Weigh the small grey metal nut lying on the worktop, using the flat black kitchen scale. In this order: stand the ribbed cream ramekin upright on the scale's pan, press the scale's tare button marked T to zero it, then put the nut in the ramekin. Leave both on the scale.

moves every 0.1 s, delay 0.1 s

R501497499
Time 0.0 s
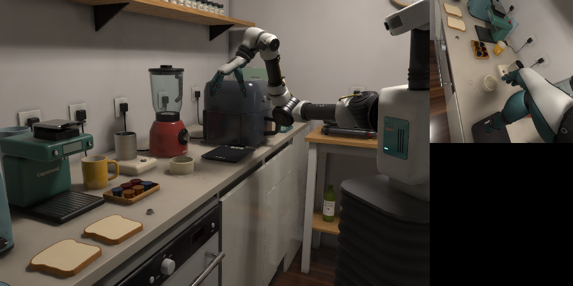C513 R512531568500600500404500471096t515488623i521606624m504606625r487607622l472604602e572550598

R501495499e503497502
R502489499e502492501
R502481499500500501500e502486500
R502474499e499482496
R502470499e499478496
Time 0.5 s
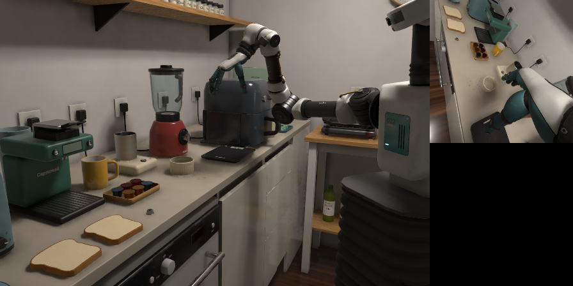C513 R512525569499600500404499471096t515488623i521606624m504606625r487607622l472604602e571545596

R504467499500500501500e503474500
R505466500e506472503
R506466501500500501500e507472504
R505465501500500501500e507471504
R505465500500500501500e506472504
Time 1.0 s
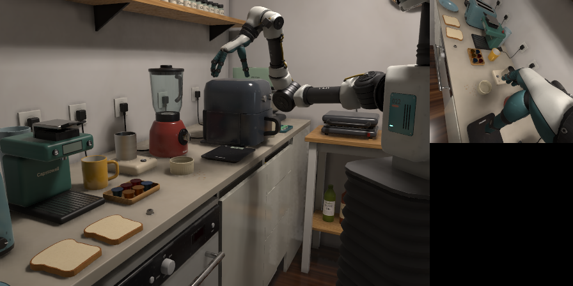C513 R514509569496600499405496471096t515488623i521606624m504606625r487607622l472604602e572532595

R504466499500500501500e506472504
R504468499e506473504
R503470499500500500500e506473504
R503474499500500500500e506475504
R502481499e509479507
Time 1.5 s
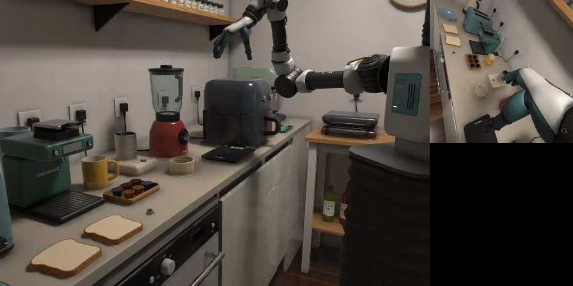C513 R516495570495600498405494470096t515488623i521606624m504606625r487607622l472604602e573519596

R501490499e508488507
hold
hold
hold
hold
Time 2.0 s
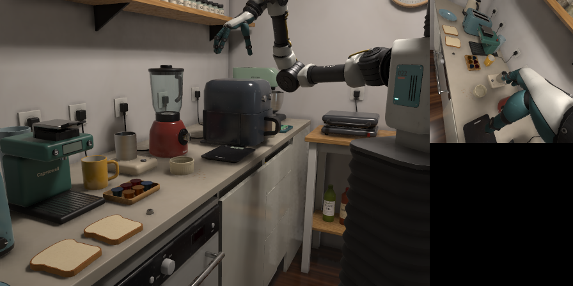C513 R516493570495600498405494470096t515488623i521606624m504606625r487607622l472604602e575516597

hold
R493503496498505500500
R485509494495510500500
R478516492492514500500
R476518493491516500500
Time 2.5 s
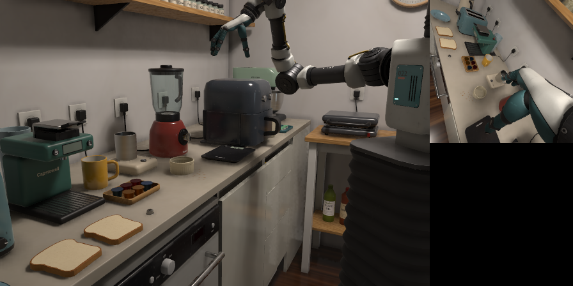C513 R512496569494600494402493479096t515488623i521606624m504606625r487607622l472604602e573518596

R475520493491517500500
R476520494491517500500
R477522494491518500500
R478522495491518501500
R479524495491517501500
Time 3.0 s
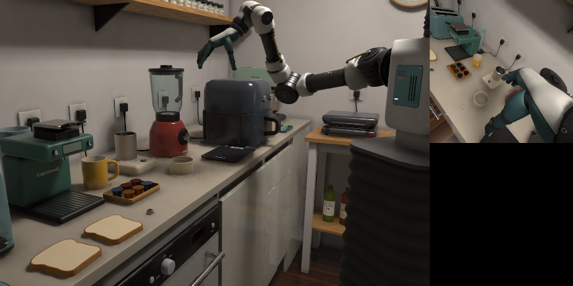C513 R500507566491598480401492510096t515488623i521606624m504606625r487607622l472604602e572526592

R480524496491517501500
R481526497492517501500
R482527497492517502500
R484528498492517502500
R486528499492518503500
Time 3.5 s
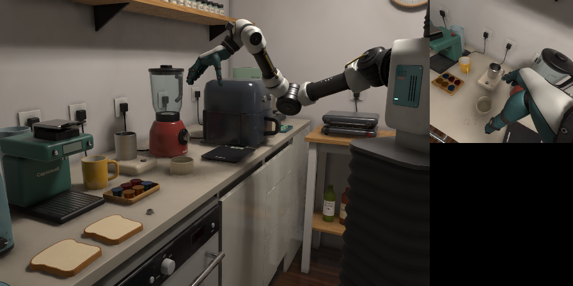C513 R489521565481593470408494539096t515488623i521606624m504606625r487607622l472604602e572537587

R487530500492518503500
R488531500492518504500
R490532501493517504500
R492533501493518504500
R494533502493518505500
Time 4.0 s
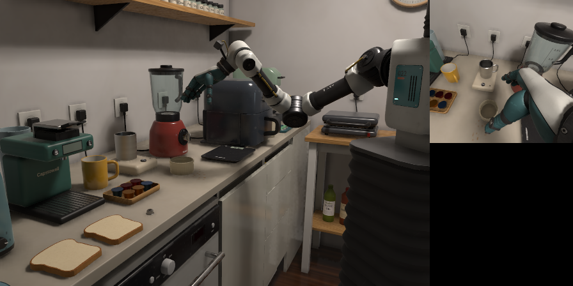C513 R482538566464587466427496568096t515488623i521606624m504606625r487607622l472604602e577551582

R496534502493518505500
R499535503493517506500
R502536503494517507500
R504538503494517507500
R505539502494516507500
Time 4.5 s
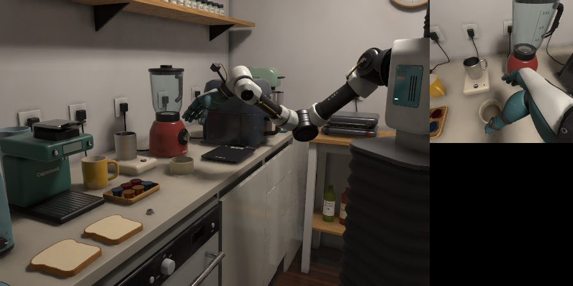C513 R480557568445578470450498587096t515488623i521606624m504606625r487607622l472604602e586563577

R503540501495514507500
R501540500496512507500
R496534496498508505500
R493525494
R493513494
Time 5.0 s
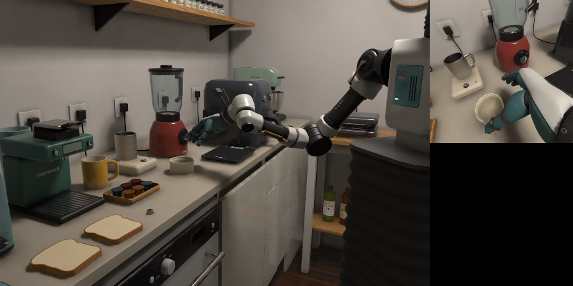C513 R479575567433571476466500594096t515488623i521606624m504606625r487607622l472604602e593574567

hold
hold
R502498500
hold
R499502499
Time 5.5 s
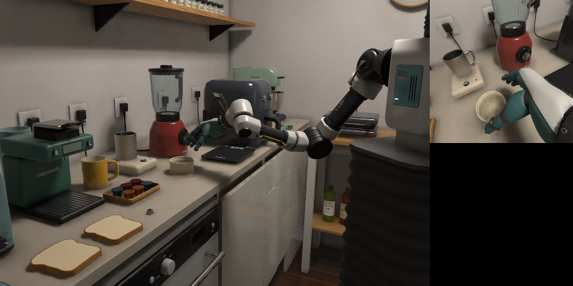C513 R478576567433571476466499594096t515488623i521606624m504606625r487607622l472604602e593574565

R494510497
R490517495499500500500
R488520494
R488518495
R489516495
